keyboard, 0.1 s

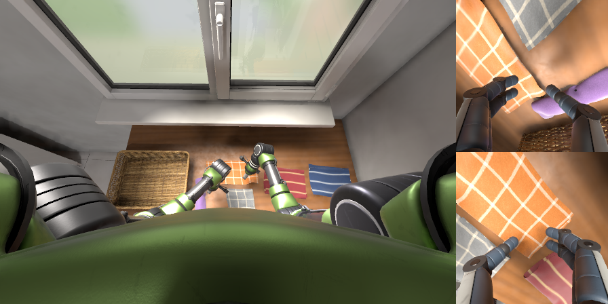R 128 980 258, 1 100 8, 62 -7 78, 44, tips 0 -31 145, 12 30 146, -12 30 146. L -66 980 182, 5 99 14, -62 14 -77, 44, tips 0 31 145, 12 -30 146, -12 -30 146. Base. Head 0 69. Camera 1054, 0 93 36, 100 0 0

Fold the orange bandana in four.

R> a5 w6 k1 e4 L> d5 f1 w2 e3 j1
